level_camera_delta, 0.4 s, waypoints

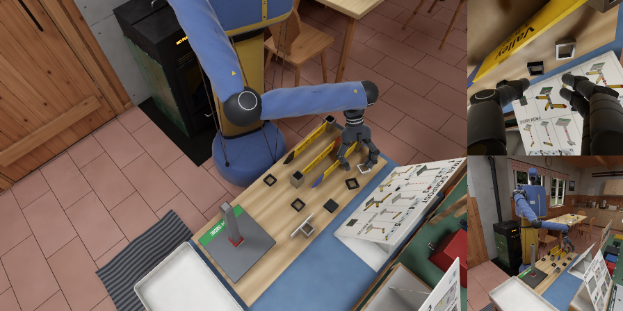R 403 1060 585, 16 83 -53, 99 -12 11, 59, tips 0 -41 177, 15 40 178, -15 40 178. Base. Camera 1922, -8 85 52, 100 10 0

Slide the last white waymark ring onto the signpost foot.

R552540519500500500499t500500500i500500500m500500500 B500500501
